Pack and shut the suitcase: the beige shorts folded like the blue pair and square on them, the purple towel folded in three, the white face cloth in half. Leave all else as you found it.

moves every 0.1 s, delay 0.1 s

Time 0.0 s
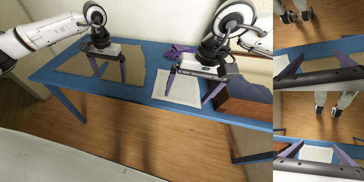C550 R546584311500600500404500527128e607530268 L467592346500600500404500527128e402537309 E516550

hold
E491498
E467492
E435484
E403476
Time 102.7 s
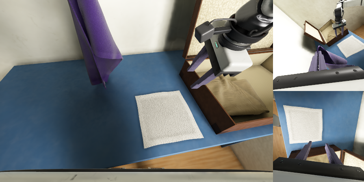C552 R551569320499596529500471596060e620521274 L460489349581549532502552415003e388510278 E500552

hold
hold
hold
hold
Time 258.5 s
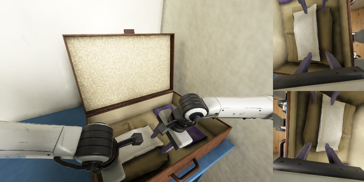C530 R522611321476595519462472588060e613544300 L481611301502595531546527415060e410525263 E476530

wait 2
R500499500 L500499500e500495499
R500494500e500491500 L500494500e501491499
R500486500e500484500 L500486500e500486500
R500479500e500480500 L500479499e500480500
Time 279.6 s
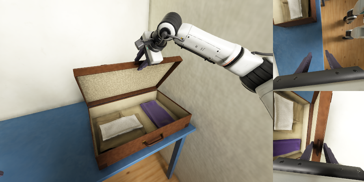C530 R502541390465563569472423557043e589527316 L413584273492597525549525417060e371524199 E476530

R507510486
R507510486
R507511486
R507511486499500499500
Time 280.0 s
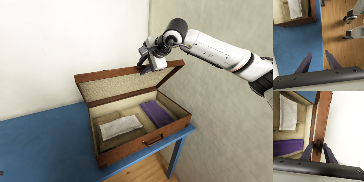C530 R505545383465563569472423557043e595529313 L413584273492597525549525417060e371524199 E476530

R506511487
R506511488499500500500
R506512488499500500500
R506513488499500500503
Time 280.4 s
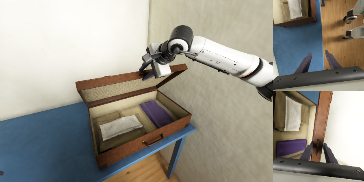C530 R508551378465565568471424558043e599531311 L413584273492597525549525417060e371524199 E476530

R506514488
R505514489499500499504
R505514489
R505514489
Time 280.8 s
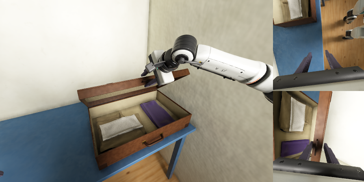C530 R510557373466566567471425559047e603534309 L413584273492597525549525417060e371524199 E476530

R505514490499500500500
R505514491
R505515491
R505516491499500499503e507500494
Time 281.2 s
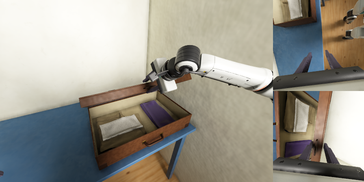C530 R512563368466566567470425559047e607536306 L413584273492597525549525417060e371524199 E476530

R505516491e505501495
R504515491499500500504e505503495
R504516492
R504516492
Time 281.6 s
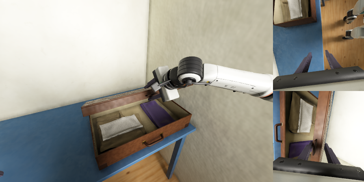C530 R514571364466567566470426560052e609537304 L413584273492597525549525417060e371524199 E476530

R503516492499500499500
R503516493
R503517493
R503517494499500500504
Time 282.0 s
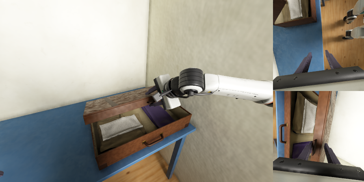C530 R516578361467568566470427561052e612540302 L413584273492597525549525417060e371524199 E476530

R503516494
R503513495
R502510497
R501506498
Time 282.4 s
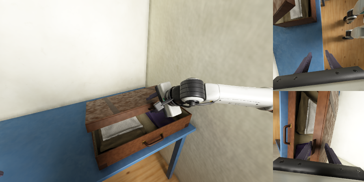C530 R517584359467568565469427561056e613541300 L413584273492597525549525417060e371524199 E476530

R501504499
R500501500
hold
hold
R500502499499500500500
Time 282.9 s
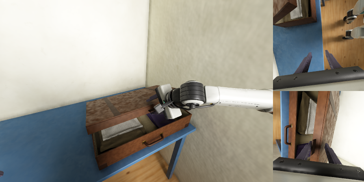C530 R517586358467569565469427562056e613542300 L413584273492597525549525417060e371524199 E476530

R501505498
R502508496499500499500
R503510495499500499503
R503511495
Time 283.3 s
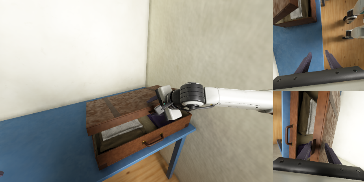C530 R518588357468570564469428562056e614542300 L413584273492597525549525417060e371524199 E476530

R502511494499500500504
R502511495
R502511495499500499500
R503510495
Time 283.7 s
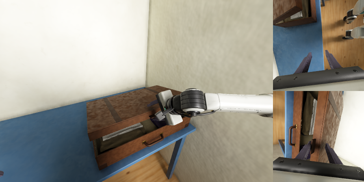C530 R519594355468571563468429563061e614544299 L413584273492597525549525417060e371524199 E476530

R503510494
R503511494
R502511495
R502511496
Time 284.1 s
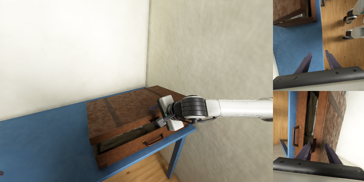C530 R520598353468571563468430563061e615545297 L413584273492597525549525417060e371524199 E476530

R502510495
R502510495
R502511495
R502511496
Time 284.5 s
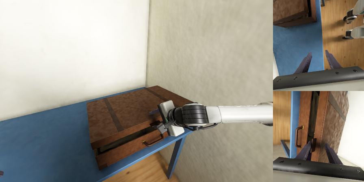C530 R521603351468571563468430563061e616546296 L413584273492597525549525417060e371524199 E476530

R502511496
R502510497
R502509497
R501506498
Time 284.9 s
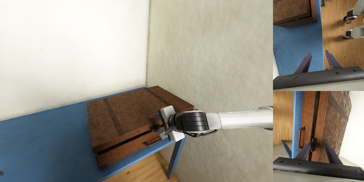C530 R522608349468571563468430564061e617547296 L413584273492597525549525417060e371524199 E476530

R501504499
R500502500
hold
hold
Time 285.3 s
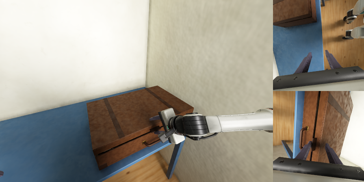C530 R522610349468571563468430564061e617547296 L413584273492597525549525417060e371524199 E476530

hold
R500500500
R500501500
R500502500
R500503500
R500503500
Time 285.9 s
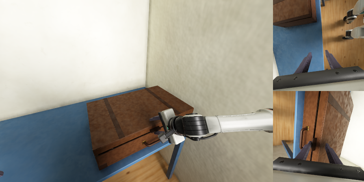C530 R522611349468571563468430564061e616548296 L413584273492597525549525417060e371524199 E476530

R500502500501501500500
R500502500
R500503500
R500503500
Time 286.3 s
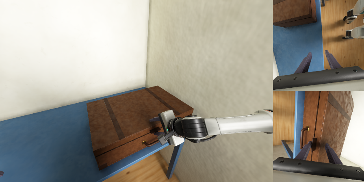C530 R522612349469571564468429563061e616548296 L413584273492597525549525417060e371524199 E476530

R500502500
R500502500
R500502500
R500502500
